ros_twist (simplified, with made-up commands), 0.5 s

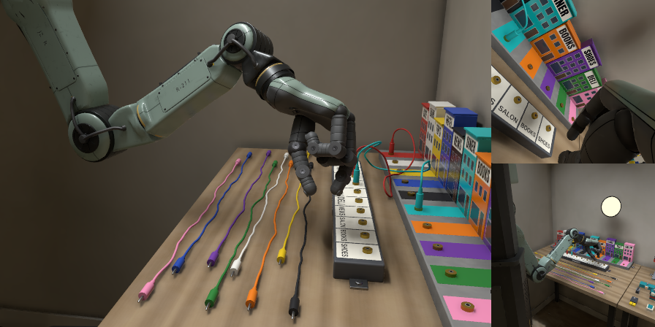R 416 -519 115, -27 -42 -87, 63 -76 17, 9, tips 19 36 149, 21 75 150, 7 53 90, -13 48 80. Base. Camera 12 -1022 330, 46 84 -28, 88 -48 -1

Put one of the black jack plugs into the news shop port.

twist: {linear: {x: -0.180, y: -0.152, z: -0.076}, angular: {x: -0.51, y: 0.73, z: 0.21}}
gripper: {position: 0.009}
thumb: {thumb_x: 0.000, thumb_y: 0.000, thumb_z: 0.000}
index: {index_x: 0.000, index_y: 0.000, index_z: 0.000}
middle: {middle_x: 0.000, middle_y: 0.000, middle_z: 0.000}
ring: {ring_x: 0.000, ring_y: 0.000, ring_z: 0.000}
cmd_vel: {linear: {x: 0.000, y: 0.000}, angular: {z: 0.000}}
